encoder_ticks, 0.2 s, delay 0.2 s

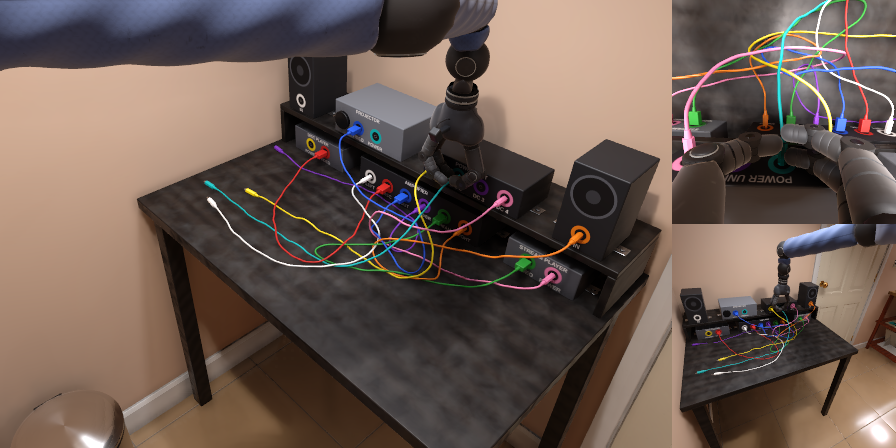R joints 73 82 -90 59 -72 7 32, 542 -1007 150, 3 -1 -100, 81 59 2, 0, tips 0 -13 160, 15 5 161, -15 11 161. Torso joints 827. Base. Camera -411 -650 775, 80 -10 -60, -12 -99 1
2881,2987,1022,2721,1227,2123,2409,0,0,-13,160,15,5,161,-15,11,161,827,0,0,2048

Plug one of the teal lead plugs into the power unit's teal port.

2880,2991,1026,2730,1228,2119,2415,0,0,11,141,15,-15,147,-15,-10,147,827,0,-1,2049
